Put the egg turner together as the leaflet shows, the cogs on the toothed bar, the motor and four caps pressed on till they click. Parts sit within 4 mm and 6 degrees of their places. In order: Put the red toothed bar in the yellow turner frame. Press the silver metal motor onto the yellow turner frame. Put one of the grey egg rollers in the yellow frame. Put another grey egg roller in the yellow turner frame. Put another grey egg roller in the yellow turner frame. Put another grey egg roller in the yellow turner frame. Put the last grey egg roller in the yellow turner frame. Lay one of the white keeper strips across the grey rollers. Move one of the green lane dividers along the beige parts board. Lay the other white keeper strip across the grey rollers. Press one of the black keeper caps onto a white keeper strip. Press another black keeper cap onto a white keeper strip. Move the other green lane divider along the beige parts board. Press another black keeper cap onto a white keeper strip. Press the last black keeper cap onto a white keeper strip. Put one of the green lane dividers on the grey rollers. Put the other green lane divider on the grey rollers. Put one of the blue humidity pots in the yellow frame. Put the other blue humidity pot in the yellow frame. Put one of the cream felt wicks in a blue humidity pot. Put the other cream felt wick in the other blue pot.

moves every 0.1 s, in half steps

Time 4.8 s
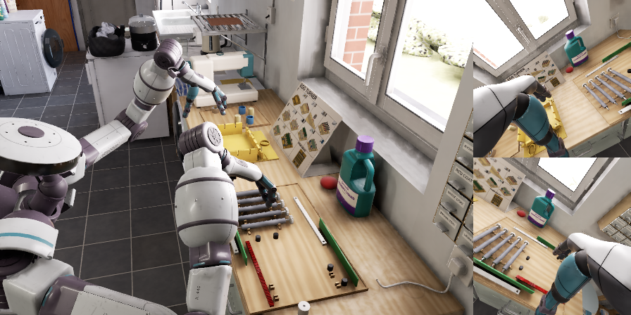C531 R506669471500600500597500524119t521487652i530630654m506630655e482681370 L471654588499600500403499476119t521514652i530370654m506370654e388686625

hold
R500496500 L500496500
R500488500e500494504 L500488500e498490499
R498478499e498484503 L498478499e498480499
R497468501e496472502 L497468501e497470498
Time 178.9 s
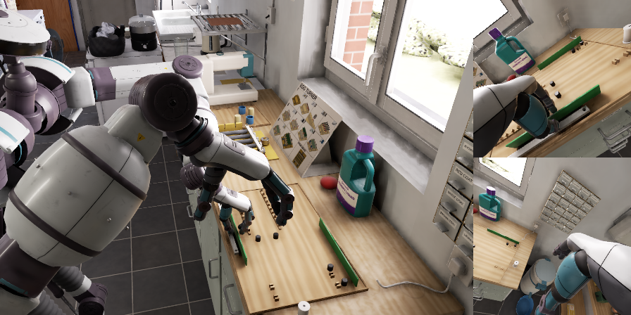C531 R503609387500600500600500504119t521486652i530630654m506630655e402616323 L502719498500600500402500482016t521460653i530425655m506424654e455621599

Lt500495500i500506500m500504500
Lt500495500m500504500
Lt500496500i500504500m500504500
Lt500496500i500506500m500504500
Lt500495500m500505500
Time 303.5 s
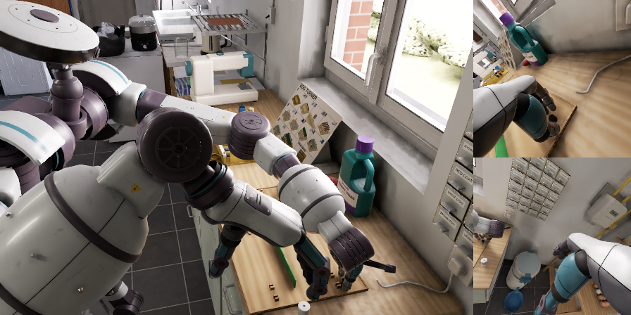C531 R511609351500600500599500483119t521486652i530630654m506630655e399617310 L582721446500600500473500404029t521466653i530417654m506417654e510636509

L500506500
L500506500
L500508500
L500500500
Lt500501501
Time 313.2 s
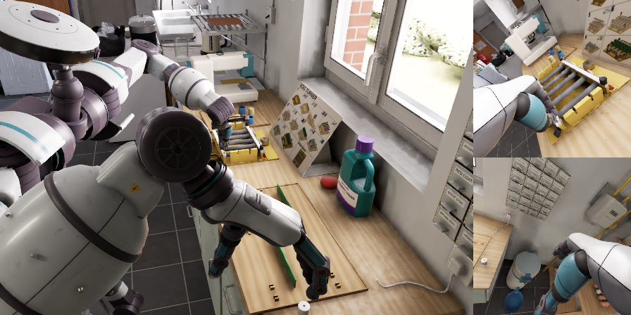C531 R511609351500600500599500483119t521486652i530630654m506630655e399617310 L489706614500600500508500400000t520445651i529434654m506437652e404620651

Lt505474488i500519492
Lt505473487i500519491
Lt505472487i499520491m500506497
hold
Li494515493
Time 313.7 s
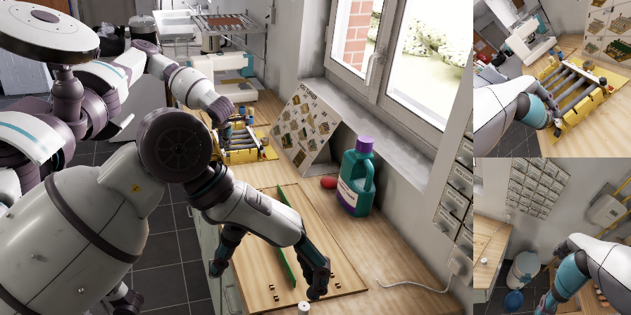C531 R511609351500600500599500483119t521486652i530630654m506630655e399617310 L490706614500600500508500400000t521436649i535442651m505436653e404620651

Lm501508496
L500502500i494510495
L501504498
L501506498
L500508500i495512494
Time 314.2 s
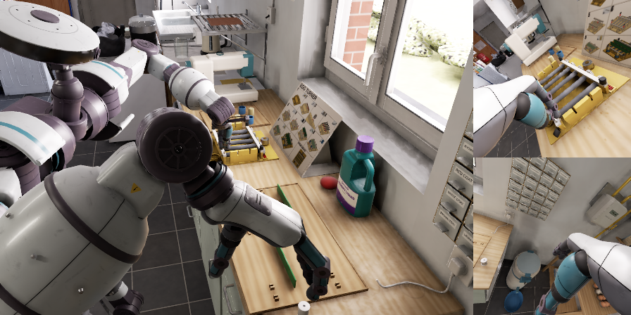C531 R511609351500600500599500483119t521486652i530630654m506630655e399617310 L490707614500600500508500400000t520434648i533441652m505436653e404620651

L500510500
L500510500i496513493
L500510500i497514493
L500508500
L500506500
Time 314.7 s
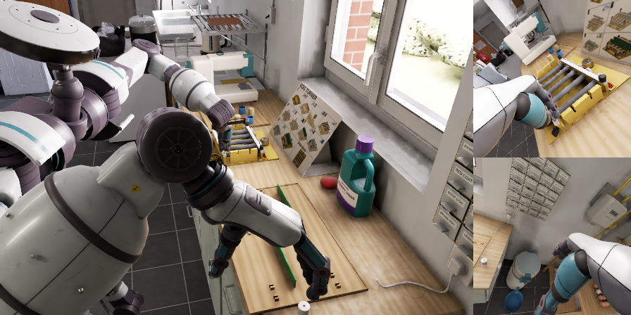C531 R511609351500600500599500483119t521486652i530630654m506630655e399617310 L490709614500600500508500400000t520434648i533441652m505435653e405620651

L500506500
hold
hold
hold
L500496500
L500490500
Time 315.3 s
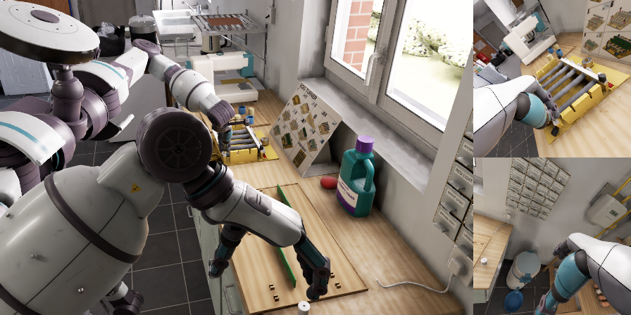C531 R511609351500600500599500483119t521486652i530630654m506630655e399617310 L490709614500600500508500400000t520434648i533441652m505435653e405620651

L500488500
L500488500
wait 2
L500500500
hold
Lt505484492m502505498
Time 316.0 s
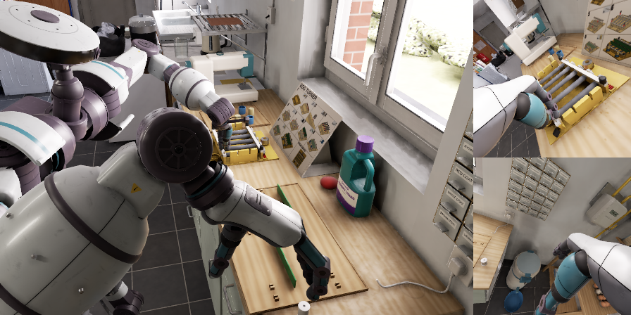C531 R511609351500600500599500483119t521486652i530630654m506630655e399617310 L490707614500600500508500400000t520434648i533441652m505435653e404620651

Lt504492496i497504498m502506497
Lt501519507i497480506m502514481
Lt498549509i495451506m503516459
Lt498566508i493441503m503513445
Lt500570508m503513450
Lt502539498i493471494m500498477
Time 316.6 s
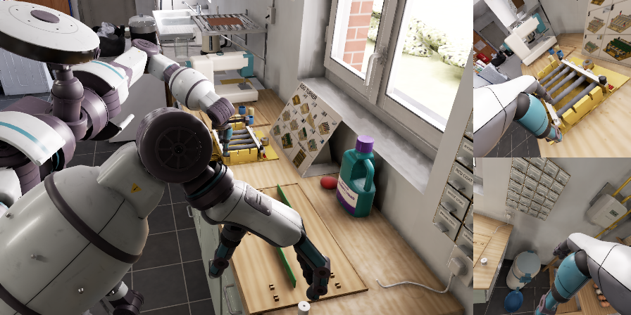C531 R511609351500600500599500483119t521486652i530630654m506630655e399617310 L490707614500600500508500400054t518491657i526384657m509448601e404620651

Lt503523495i495486495m500498493
Li497491497m500499496
hold
hold
hold
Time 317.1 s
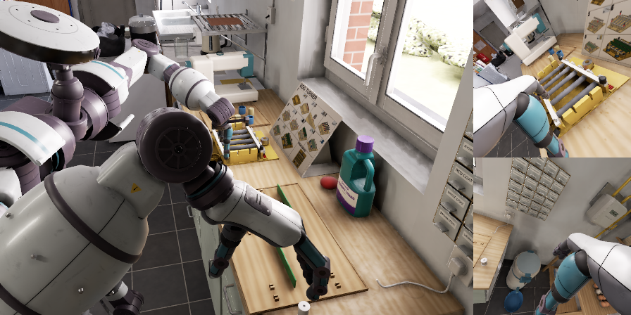C531 R511609351500600500599500483119t521486652i530630654m506630655e399617310 L490707614500600500508500400085t521514652i522370653m509446593e404620651

hold
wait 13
L500490500t500492502i500503501
L500478500500502500500t500488502i500506502
L503470499503510502500t500486501i500509501
L504470500504520505500t500488500i500510501
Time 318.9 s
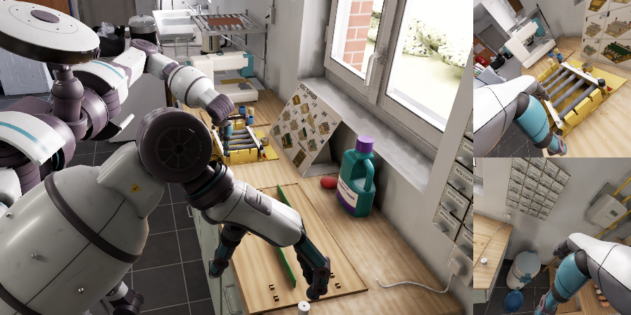C531 R511609351500600500599500483119t521486652i530630654m506630655e399617310 L490703614499600501503501400067t522500653i522379655m509446593e403619652

L507482500506528509500t500490500i500510500
L509494501506532509500t500490500i500509500
L512500500508536510500t500489500i500510500e494502501
L509500501509536508500t500489500i500510500e490502501
L510500499509536508500t500490500i500511500e489500502
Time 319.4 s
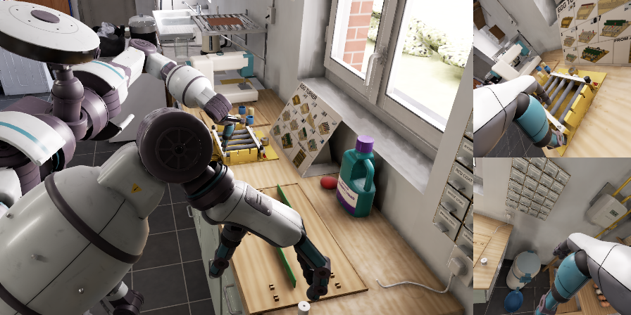C531 R511609351500600500599500483119t521486652i530630654m506630655e399617310 L492701615492599509473507404044t522484653i522395655m509446593e402619652

L507500500506536509500t500491500i500511500e486500500
L508502498506536509500t500492500i500511500
L510500499509536508500t500492500i500511500
L510500499509536508500t500491500i501511500
L509500501506536509500t500491500i501511500
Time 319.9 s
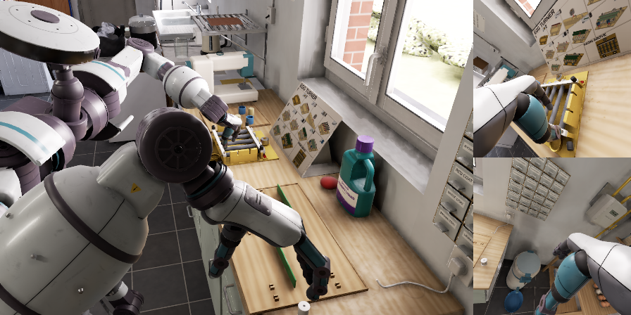C531 R511609351500600500599500483119t521486652i530630654m506630655e399617310 L494701615488597520443509419022t521471653i522412655m509446593e399618652

L506502502506536509500t500499499i500504499
L507500500507536507500t501487497i502514497m500500497
L508500498507536507500t500499500i500502500m500500499
L507500500506536509500t500499501m500500501
L507502500506534509500t500498500i500501500m500500501e479502499
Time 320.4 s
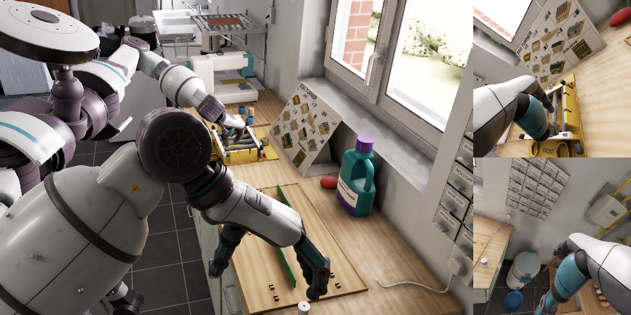C531 R511609351500600500599500483119t521486652i530630654m506630655e399617310 L496701616487595530419508442013t522466653i523419654m509446593e395617652

L507502500507534507500t501483495i502517495m500500497
L507500500507536507500t500499500i500500501m500500501
L507500500508536510500t499505502i499494502m500500501
L507500500508536510500t499510503i498489503
L507502500506536509500
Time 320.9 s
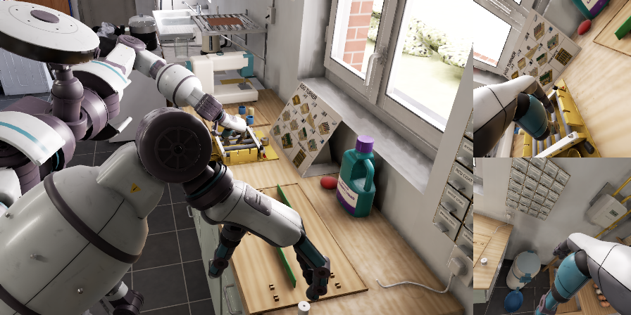C531 R511609351500600500599500483119t521486652i530630654m506630655e399617310 L498701616491591541404503471012t521465653i523419655m509446593e390616652

L501500498507536507500
L492500497507536504500
L480500494509536501500e444490497
L471500493509536497500e436492492
L465502492510536495500
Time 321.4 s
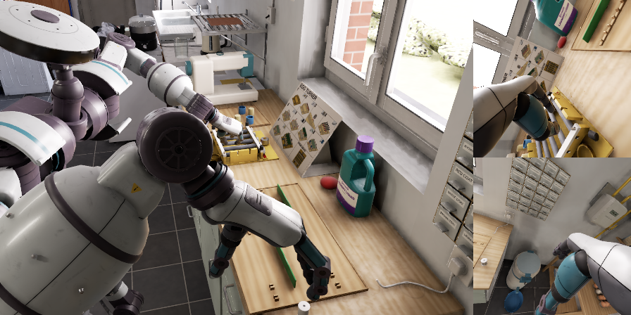C531 R511609351500600500599500483119t521486652i530630654m506630655e399617310 L495701615504587549400502503013t521465653i523419655m509446593e380613651

L462502492510536495500
L462502492509536497500
L463502491509536497500
L463502491509536497500
L462502492509536497500
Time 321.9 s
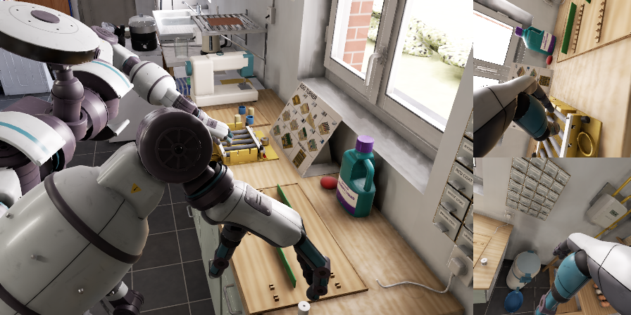C531 R511609351500600500599500483119t521486652i530630654m506630655e399617310 L487701613523581553407503536013t521465653i523419655m509446593e363606647

L464502493509536494500e433478478
L464504493509536494500e434480477
L464502493509536497500e441476476
L463506495511536498500e449474476
L466514494509536497500
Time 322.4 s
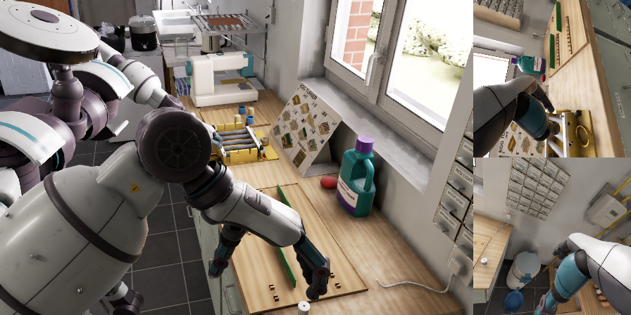C531 R511609351501600500599500483119t521486652i530630654m506630655e399617310 L478701611544575550423502564013t521465653i523419655m509446593e348600641

L466532494509534497500
L473554497507526497500
L484568499503516499500
L494558501500508500500
L500538500
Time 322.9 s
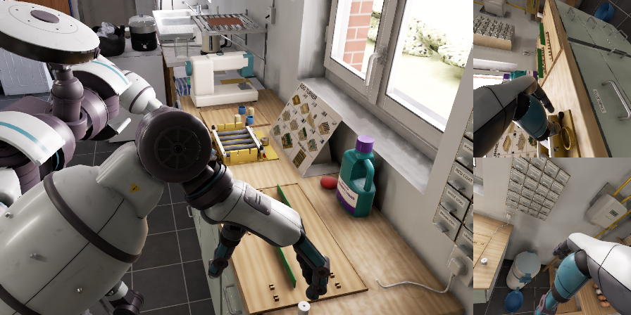C531 R511609351500600500599500483119t521486652i530630654m506630655e399617310 L474714610554572545435501576013t521465653i523419655m509446593e341609639

L500518500
hold
hold
hold
hold
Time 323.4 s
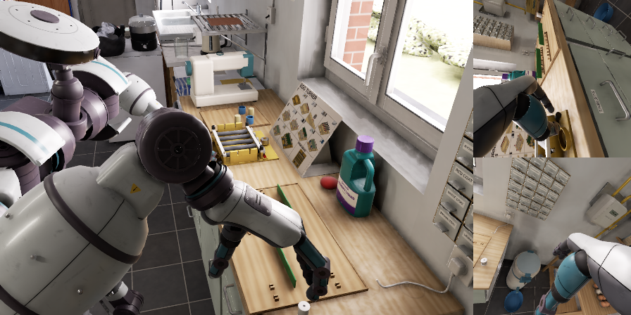C531 R511609351500600500599500483119t521486652i530630654m506630655e399617310 L473716609553572545435500576013t521465653i523419655m509446593e342611639

hold
hold
hold
L507502497
L515506495
L525514495500498500500
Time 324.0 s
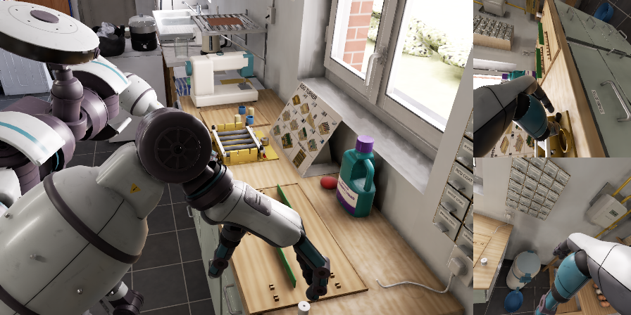C531 R511609351500600500599500483119t521486652i530630654m506630655e399617310 L475716609553572545435500576013t521465653i523419655m509446593e343612640

L531520496
L531522501
L526520505
L516518508
L509514508
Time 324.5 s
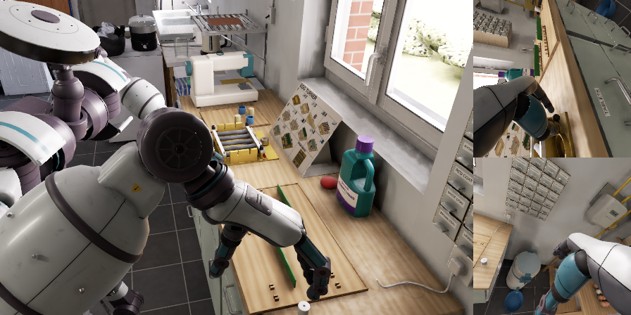C531 R511609351500600500599500483119t521486652i530630654m506630655e399617310 L482722609553572545435500576013t521465653i523419655m509446593e351617644

L504506505
L502502501
hold
Lt500495500i501504500
Lt500494500i501506500
Lt500494500i501506500
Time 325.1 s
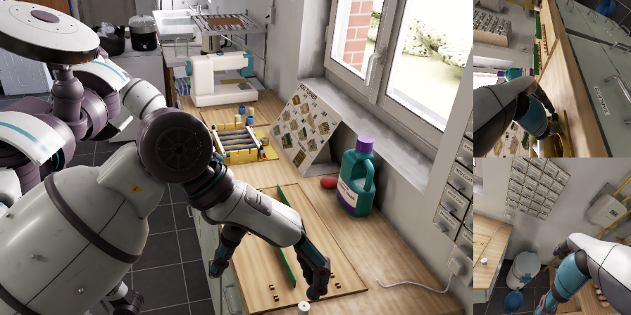C531 R511609351500600500599500483119t521486652i530630654m506630655e399617310 L482723610553572545435500576007t521462653i524422655m509446593e352618644

Lt500495500i500506500
Lt500495500i501506500
Lt500497499i500504499
Lt501493497i502508497m500500497
Lt501488495i502512495m500501496
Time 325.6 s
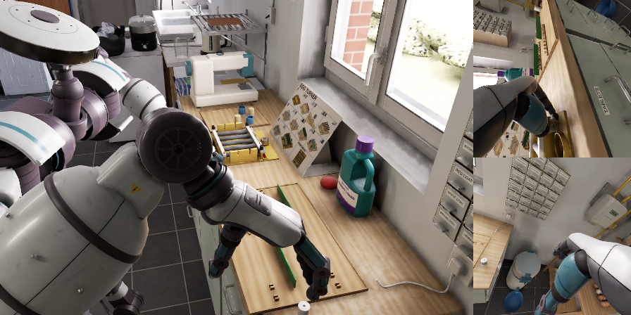C531 R511609351500600500599500483119t521486652i530630654m506630655e399617310 L482723610553572545435500576003t521459653i524426655m509446592e351618644

Lt501487496i502512496
Lm500500496
Lm500500496
Li502512496m500500496
Lt502488497m500500496
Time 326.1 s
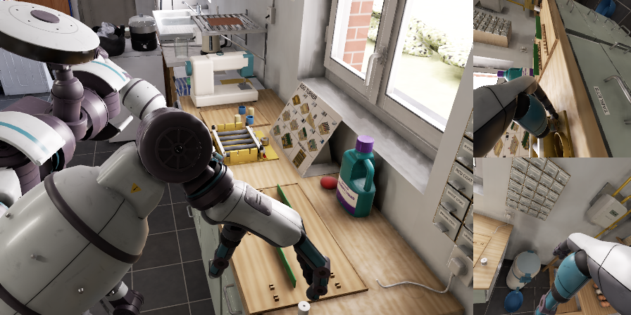C531 R511609351500600500599500483119t521486652i530630654m506630655e399617310 L482723610553572545435500576001t521458653i524426655m509446586e352618644

L498494499
L496486495m500500496
L493468493
L491448492m500499497
L498438489494496501500
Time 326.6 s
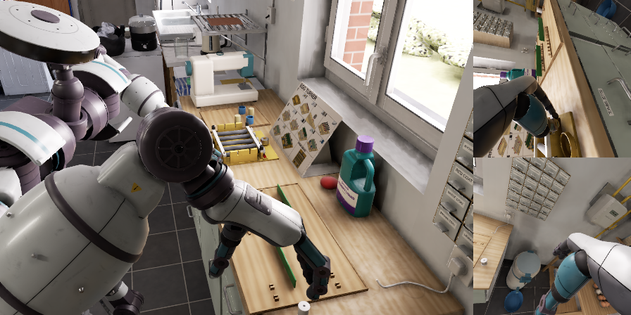C531 R511609351500600500599500483119t521486652i530630654m506630655e399617310 L481716609553572545435500576001t521458653i524427655m509446580e350612643

L509446479486490503500
L518464471478484505500
L524484466471480505500
L526498467468480505500
L524502466469480504500
